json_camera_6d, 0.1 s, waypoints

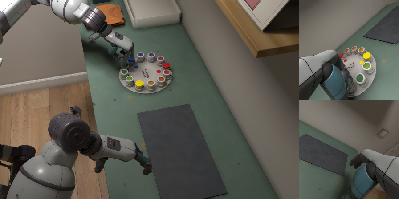R -84 206 970, 0 67 74, 100 -4 4, 119, tips 21 -14 152, 30 130 154, 6 130 155. L -122 -178 1513, 1 67 75, -100 -2 2, 0, tips 30 -54 100, 26 -60 154, 8 -54 93. Base. Camera 1088, 0 -67 -74
{"right": {"position": [-0.084, 0.206, 0.970], "rotation": [-0.057, -0.743, 0.667, 0.998, -0.040, 0.040], "gripper": 0.119, "thumb": [0.021, -0.014, 0.152], "index": [0.030, 0.130, 0.154], "middle": [0.006, 0.130, 0.155]}, "left": {"position": [-0.122, -0.178, 1.513], "rotation": [-0.028, 0.746, -0.666, -1.000, -0.017, 0.023], "gripper": 0.000, "thumb": [0.030, -0.054, 0.100], "index": [0.026, -0.060, 0.154], "middle": [0.008, -0.054, 0.093]}, "base": [0.000, 0.000, 0.000]}

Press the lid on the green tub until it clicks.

{"right": {"position": [-0.084, 0.207, 0.971], "rotation": [-0.057, -0.743, 0.667, 0.998, -0.040, 0.041], "gripper": 0.119, "thumb": [0.021, -0.014, 0.152], "index": [0.030, 0.130, 0.154], "middle": [0.006, 0.130, 0.155]}, "left": {"position": [-0.121, -0.163, 1.506], "rotation": [-0.022, 0.744, -0.667, -1.000, -0.015, 0.015], "gripper": 0.000, "thumb": [0.030, -0.055, 0.100], "index": [0.026, -0.059, 0.154], "middle": [0.008, -0.054, 0.093]}, "base": [0.000, 0.000, 0.001]}
